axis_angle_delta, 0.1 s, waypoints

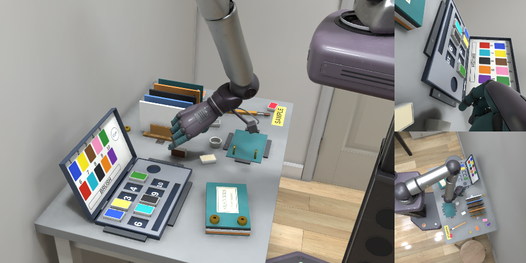R 454 78 52, 57 -12 -81, 26 96 4, 34, tips 15 13 124, 15 81 126, 6 44 74, -9 40 66, -21 39 59. Base. Camera 27 931 705, 34 -77 -54, -90 -43 4

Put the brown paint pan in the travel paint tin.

position: 0.0 0.2 0.0; rotation: -0.12 -0.26 -0.96 8.8; gripper: 3.4; thumb: 0.0 -0.1 0.0; index: 0.0 0.0 0.0; middle: 0.0 0.0 0.0; ring: 0.0 0.0 0.0; little: 0.0 0.0 0.0
base: -0.1 0.1 0.0
